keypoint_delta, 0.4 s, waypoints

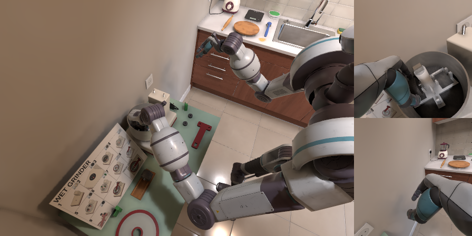R 165 660 978, -63 77 12, 18 -1 98, 17, tips 21 32 153, 23 84 155, 8 55 93. L -166 855 559, 3 100 5, 90 0 -44, 32, tips 21 -21 153, 22 -92 155, 8 -55 80. Base. Camera 1030, 4 81 59, 100 -4 0

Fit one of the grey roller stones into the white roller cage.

R500499501500501498500501498t500500500i499501500m500500500 L500510500486499507513499493t501480496i503520496m500500500 B500500500
